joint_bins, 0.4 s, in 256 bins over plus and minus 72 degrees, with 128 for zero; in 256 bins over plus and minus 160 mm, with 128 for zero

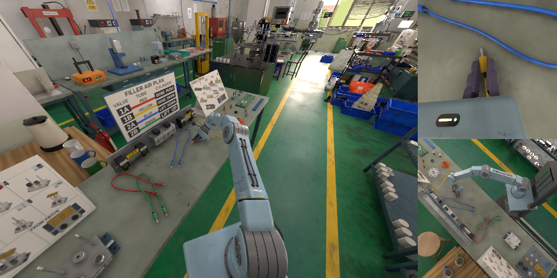R joints 17 73 23 47 -3 98 33, 720 37 14, -16 78 -61, 98 20 0, 12. Torso joints 497. Camera 20 159 643, 71 -23 -66, -31 -95 0

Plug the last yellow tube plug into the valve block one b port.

128 120 128 131 128 132 131 0 128
